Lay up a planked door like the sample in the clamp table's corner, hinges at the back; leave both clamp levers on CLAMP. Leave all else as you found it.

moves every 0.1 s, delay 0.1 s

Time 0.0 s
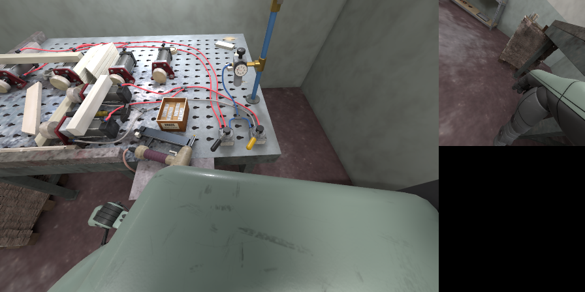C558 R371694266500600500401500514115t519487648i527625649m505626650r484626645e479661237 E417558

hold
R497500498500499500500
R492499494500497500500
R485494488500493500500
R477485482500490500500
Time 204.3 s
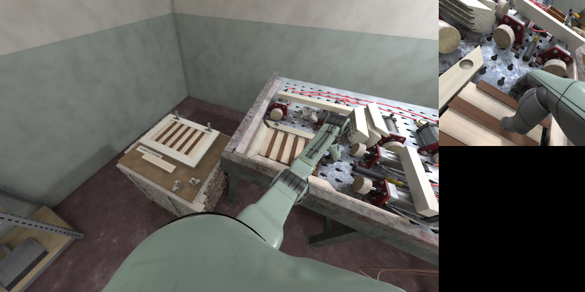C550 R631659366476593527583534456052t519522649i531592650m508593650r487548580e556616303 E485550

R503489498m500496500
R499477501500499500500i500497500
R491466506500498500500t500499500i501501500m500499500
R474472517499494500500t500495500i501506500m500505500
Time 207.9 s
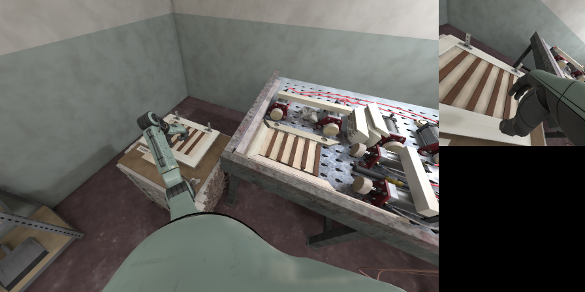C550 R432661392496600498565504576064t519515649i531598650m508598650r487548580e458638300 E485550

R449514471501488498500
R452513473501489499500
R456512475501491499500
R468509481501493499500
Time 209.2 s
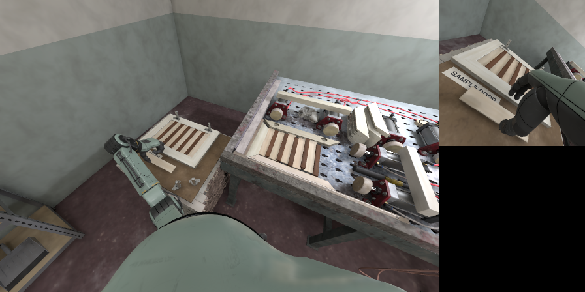C550 R404669377500600500547500588064t519515649i531598650m508598650r487548580e450641289 E485550

R500519499
R500525499
R500525499
R501522499t500504500i500498500m500498500
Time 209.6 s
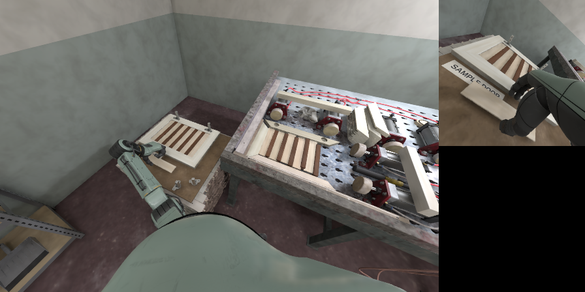C550 R405679376500600499547500588064t519515649i531598650m508598650r487548580e451643287 E485550

R501516500t500507500i500495500m500495500
R500512500m500495500
R500506500i500495500m500495500
R500502500t500502500i500499500m500499500
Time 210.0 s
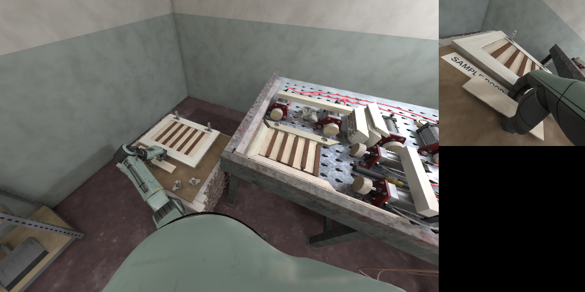C550 R405684376500600500547500588052t519521649i531592650m508593650r487548580e452644286 E485550

Rt500507499i500497500m500497499r500500497
Rt501510499i500496500m500496499r500500496
Rt501511498i499494499m500494498
Ri499494499m500494499r500500497
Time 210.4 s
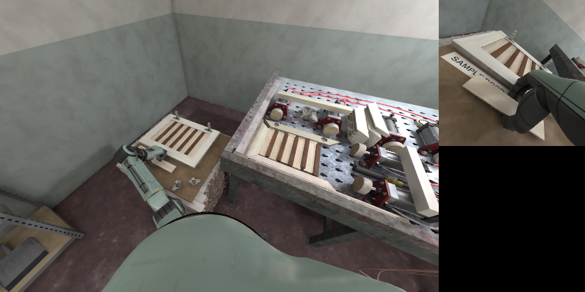C550 R405684376500600500547500588045t520526648i530590650m508590649r487548576e452644286 E485550

Rt500510498i499493499m500493499r500500497
Rm500494499r500500497
Rr500501497
Ri500494499r500501497
hold
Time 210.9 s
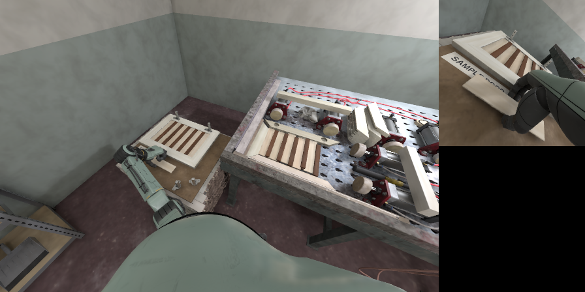C550 R405684376500600500547500588045t520526648i530589650m508589649r487549572e452644286 E485550

Rr500501497
R500496500
R500488501
R505480505500501500500r500502499
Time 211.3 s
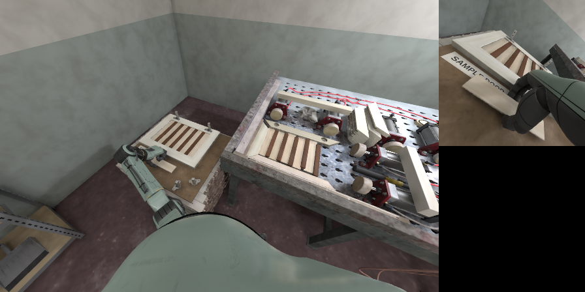C550 R405683376500600500547500588045t519526648i531589650m509589649r487550568e452644286 E485550

R514475510500503500500
R526474518500506500500
R539476525500509500500
R548478529500510500500
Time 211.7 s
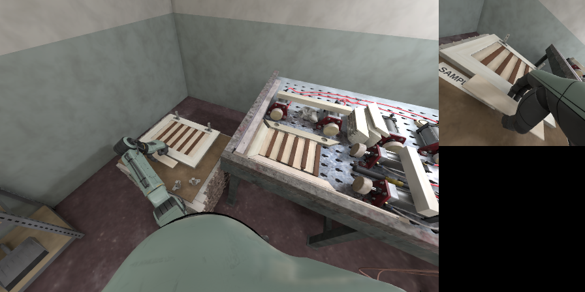C550 R413673382500600500553500585045t519526648i531589650m509589649r487552568e454641292 E485550

R551478530500510500500
R552479529500510499500
R552479529500511499500
R552479528500511499500
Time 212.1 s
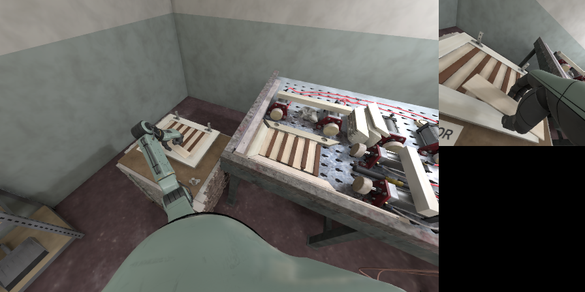C550 R436663395500600500566500575045t519526648i531589650m509589649r487552568e461638302 E485550

R552480527500511499500
R553480525500511500500
R554479523501510500500
R556479519501510499500
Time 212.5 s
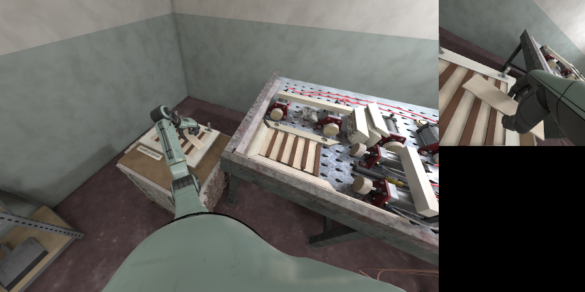C550 R460654407499600499578501563045t519526648i531589650m509589649r487552568e469632312 E485550

R557479516500510499500
R558481514500510500500
R559484512500511500500
R560488509501511499500
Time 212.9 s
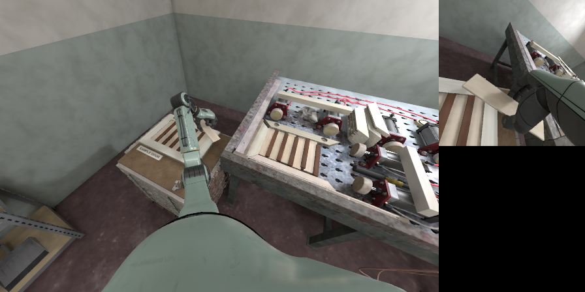C550 R486646413499600500586501550045t519526648i531589650m509589649r487552568e479626320 E485550

R561493506501510499500
R562497504500510499500
R562499502500511499500t502511498
R562499499500511500500
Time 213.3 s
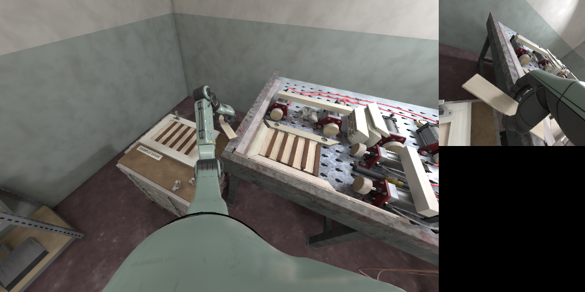C550 R514643416500600500594500535045t519526648i531589650m509589649r487552568e492623324 E485550

R562499495500510500500
R562499492501510499500
R561500489501511499500
R561499488500511499500
